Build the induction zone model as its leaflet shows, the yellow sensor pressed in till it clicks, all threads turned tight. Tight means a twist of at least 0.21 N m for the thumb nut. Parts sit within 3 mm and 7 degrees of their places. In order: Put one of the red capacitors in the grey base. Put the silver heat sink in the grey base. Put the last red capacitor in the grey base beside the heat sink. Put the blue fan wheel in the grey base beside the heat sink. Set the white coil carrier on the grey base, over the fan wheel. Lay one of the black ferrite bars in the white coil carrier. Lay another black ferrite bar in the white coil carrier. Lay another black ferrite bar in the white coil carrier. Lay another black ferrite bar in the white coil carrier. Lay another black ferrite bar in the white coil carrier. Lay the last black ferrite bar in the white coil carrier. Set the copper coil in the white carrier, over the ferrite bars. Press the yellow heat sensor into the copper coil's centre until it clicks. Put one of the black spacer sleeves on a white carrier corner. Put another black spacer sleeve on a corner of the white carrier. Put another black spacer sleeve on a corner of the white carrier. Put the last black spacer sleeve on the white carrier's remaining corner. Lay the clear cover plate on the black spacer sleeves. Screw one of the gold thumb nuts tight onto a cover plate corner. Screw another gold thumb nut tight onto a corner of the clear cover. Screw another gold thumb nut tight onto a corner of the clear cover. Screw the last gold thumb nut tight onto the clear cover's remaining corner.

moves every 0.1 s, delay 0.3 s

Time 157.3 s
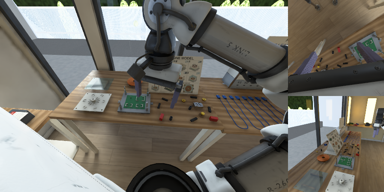C542 R511560309500600501410499543110e585538272

hold
R500497500
R500491500e500491500
R500483500e500483500
R500477500e500478500
R500474500e499477500
R500476500e499478500
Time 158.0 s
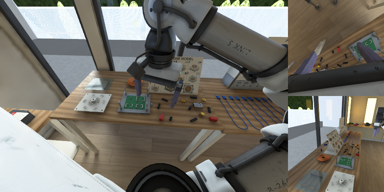C542 R511559309500600501410499543110e584538272

R500480500e500480500
R500481500e500480500
R500480500e500480500
R500483500e501481500
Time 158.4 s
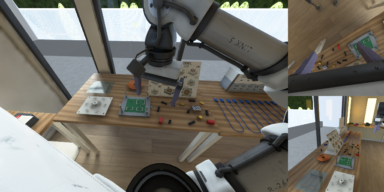C542 R511558309500600501410499543110e584537272

R500490500e502486500
hold
hold
hold
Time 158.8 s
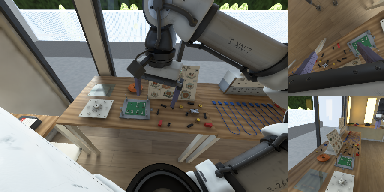C542 R511560309500600501410499543110e585538273

hold
R501500500500500500460
R506504502500502500460
R513510504500505500460
R523517507500508500500
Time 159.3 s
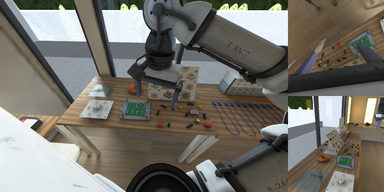C542 R511560309500600501410499543110e585538272

R532522509500511500460e514518478
R538526511500513500460e513510464
R541528512500514500471e511509463
R542529512500515500500e510513468
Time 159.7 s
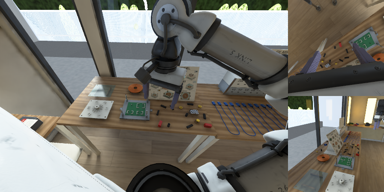C542 R518565311500600501414499551074e590544267

R542530513500515500500e506507467
R543530513500515500500e503504470
R542529512501515499500
R542529512501515499500
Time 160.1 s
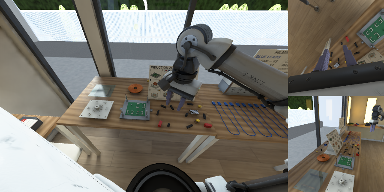C542 R536578317499600500427499568038e594548252

R542529513500515500500
R542530513500515500500
R543529513500515499500
R543529513501515499500
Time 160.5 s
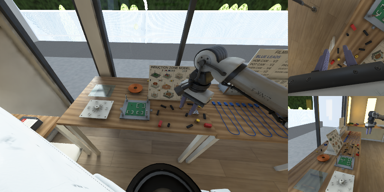C542 R554590322500600500444500583038e596554244

R542529513501514499500
R542530514500514499500
R542530514500515500500
R542529514500515500500
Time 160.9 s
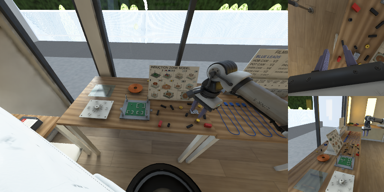C542 R572603327500600500463500593038e598560242

R542529514501515499500
R542529514501515499500
R542529513500515499500
R540527513500514499500
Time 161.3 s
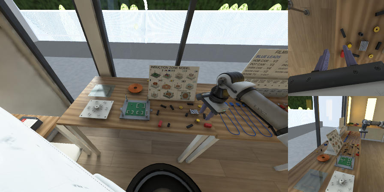C542 R590616333499600500484500599038e599566244

R535525512501512499500
R527518509501509499500
R518512507500506500500
R509505504500504500500
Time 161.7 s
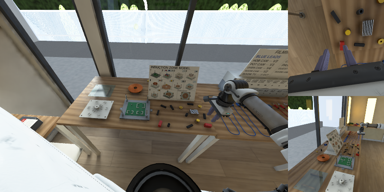C542 R610630338500600500507500600038e599572249

R502502502
hold
hold
R500505501
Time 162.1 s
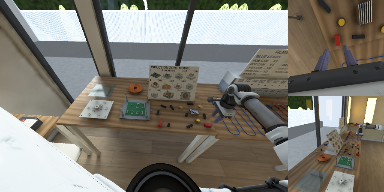C542 R615633340499600500514500599038e599574252

R501512502
R501520502
R501524502
R501522501
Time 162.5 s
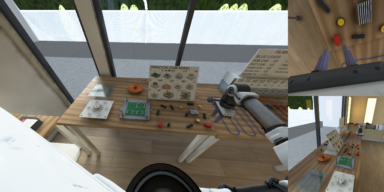C542 R615635340500600500514500599038e599575252

R501516501
R501508501
R501502500500499499500
R500500500
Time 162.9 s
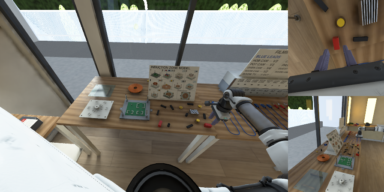C542 R615644341500600500514500599038e599580253

R500500500500500500500
R500501500
R500504500500503500500
R500509499500505500500
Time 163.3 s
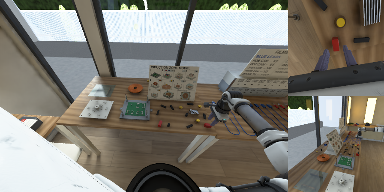C542 R615645341500600500513500599038e600580253

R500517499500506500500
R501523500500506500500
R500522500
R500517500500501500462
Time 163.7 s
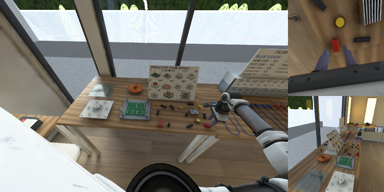C542 R615648341500600500518500598038e600582253

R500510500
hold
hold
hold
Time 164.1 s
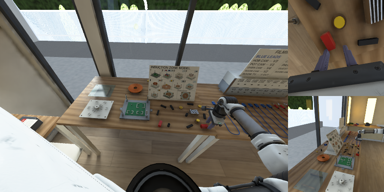C542 R615656341500600500522500598038e599586254

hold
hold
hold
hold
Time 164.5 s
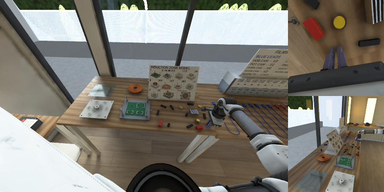C542 R615657341500600500522500598000e599586254

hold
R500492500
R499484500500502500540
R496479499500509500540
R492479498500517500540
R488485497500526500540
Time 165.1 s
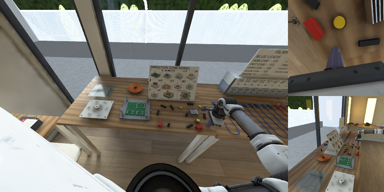C542 R615654341500600500522500597000e599584253

R485493496500533500540
R483497496500536500527
R483498496500537500500
R483498496500537500500e501501494
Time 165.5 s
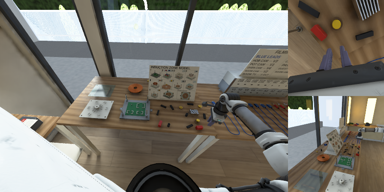C542 R611647340500600500550500586037e600580251

R484498496500536500500e500502494
R484498496500534500500e500501495
R486498496500531500500
R489499497500524500500
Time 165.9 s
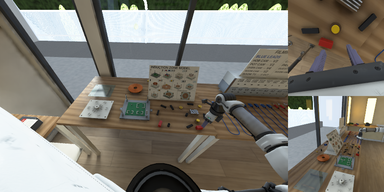C542 R604646338500600500588500548056e600580248

R493499498500516500500
hold
R499500500500502501500
hold
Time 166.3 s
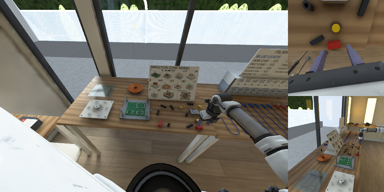C542 R599645337500600500600499509056e600580247

R500500500
R500501500
R500506500
R500512500
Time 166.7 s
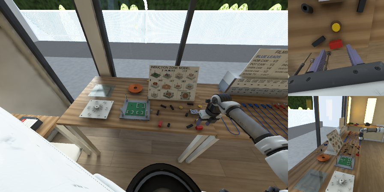C542 R598645337500600500600500505056e600580247

R500519500
R499523500
R499521499
R500515500500500499460
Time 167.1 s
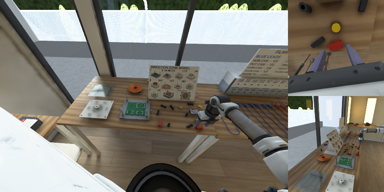C542 R598650337500600500600500505056e600582247

R500508500500500499460
R500503500500500500460
hold
R500500500500500500460
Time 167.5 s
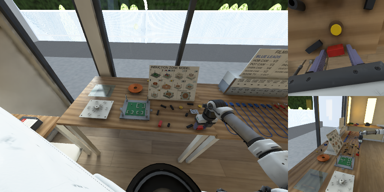C542 R598657337500600500600500505056e600585248

R500500500500500500490
R500500500500500500490
R500500500500500500490
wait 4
R498492500
R494485502
R481483505
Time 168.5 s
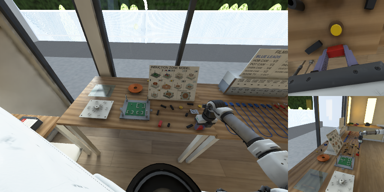C542 R598657336500600500600500505041e600585247

R466485509499501500500
R455485512
R451485513500501501500e499495519
R450484512500501501500e499497522
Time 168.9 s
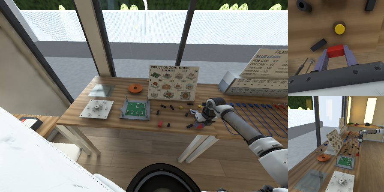C542 R592651338500600500600500505041e600582250

R450484513500502500500
R450484513
R450484513500501500500
R450484513500501501500
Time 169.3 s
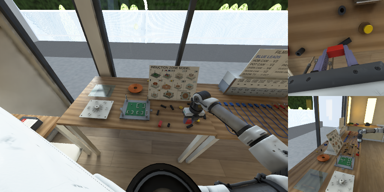C542 R572645343500600500600500503041e599580260

R450484513
R450484513500501500500
R450484513500502500500
R450485513e483494538
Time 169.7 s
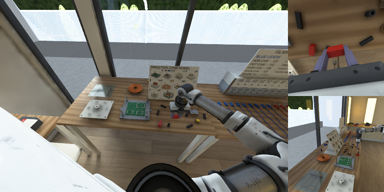C542 R550638349500600500600500501041e595576274

R450486514500501500500e480494539
R450490514500501500500e477495540
R449494513500501500500e474497540
R448500513500502500500
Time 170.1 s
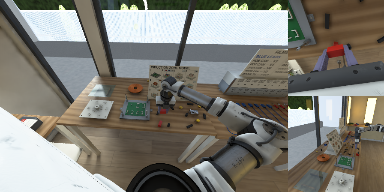C542 R528631354500600500600500499041e588572290

R448505514
R449511514
R451515513501501500500
R451518512501502501500
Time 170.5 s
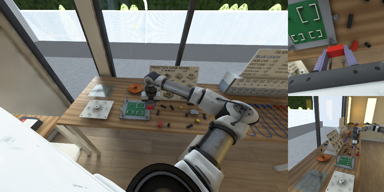C542 R506630360500600499600500497041e575571307

R453521512
R459524511500501500500
R467526509
R481524506
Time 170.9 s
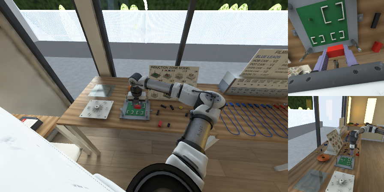C542 R485636365500600500600500495041e559575321

R493520502
R499511500
hold
hold
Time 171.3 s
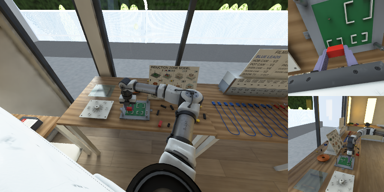C542 R473647369500600499600500494041e551580326

R500500500
R501502501500501500500
R501504503
R501504504
R501504502
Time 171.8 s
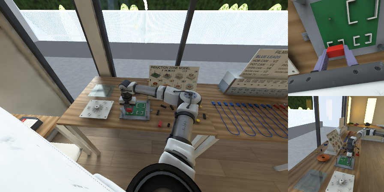C542 R473649369500600500600500494041e551581326

R500504501
R500504500
R500504500
R500504500
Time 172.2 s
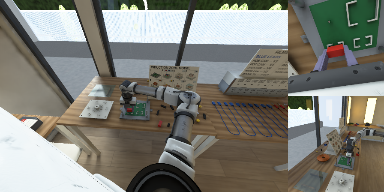C542 R473651370500600500600500493041e551581326

R500503500
R500503500
R500504500
R500500500
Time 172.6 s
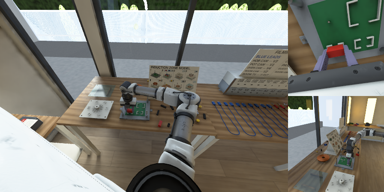C542 R473652370500600500600500493041e551582326

hold
hold
hold
hold
